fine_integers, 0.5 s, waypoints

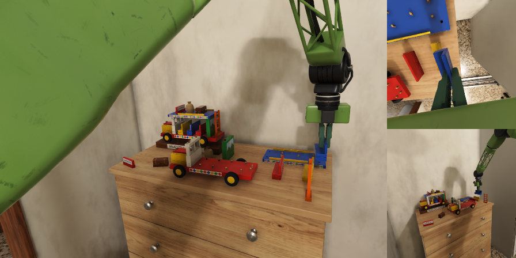R 941 -235 105, 0 -1 -100, 11 -99 1, 6. Base. Camera 148 -239 391, 83 49 -27, 49 -87 -8
94073,-23519,10468,31313,1789,4,580,0,0,0

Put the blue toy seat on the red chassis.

89282,-6359,12134,31345,1264,-3,3,-2,4,1
